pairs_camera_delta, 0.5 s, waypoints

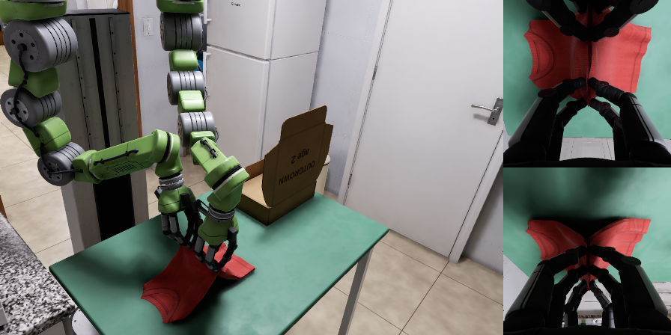R -169 190 975, 19 95 25, 68 -31 67, 4, tips 18 -8 147, 18 12 146, -18 8 149, -18 -6 148. L -93 228 917, -17 82 54, 67 -31 67, 1, tips 19 8 147, 18 -9 148, -18 -6 147, -18 11 147. Base. Camera 747, 7 -87 -48

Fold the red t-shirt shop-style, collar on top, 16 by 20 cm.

R: position x=+1 y=-13 z=-7 rotation rx=-0.6 ry=+0.2 rz=-0.5 grip=-4 thumb thumb_x=+0 thumb_y=+18 thumb_z=-9 index index_x=+0 index_y=-24 index_z=-12 middle middle_x=+0 middle_y=-30 middle_z=-17 ring ring_x=+0 ring_y=+29 ring_z=-17 | L: position x=+1 y=-13 z=-7 rotation rx=-0.5 ry=+0.2 rz=-0.4 grip=-1 thumb thumb_x=+0 thumb_y=-19 thumb_z=-10 index index_x=+0 index_y=+28 index_z=-15 middle middle_x=+0 middle_y=+25 middle_z=-15 ring ring_x=+0 ring_y=-24 ring_z=-13 | base forward=+0 left=+0 turn_left=+0.0
